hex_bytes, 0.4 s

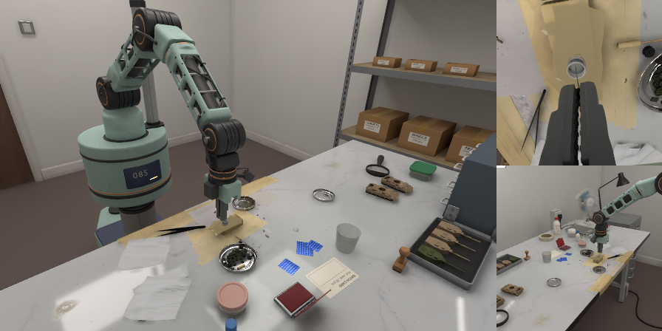R -59 452 582, -4 100 -4, 71 0 -70, 3. Camera 484, 1 44 90, 100 -2 0

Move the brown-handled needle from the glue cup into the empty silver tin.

AF88E47117FB99283EFFF
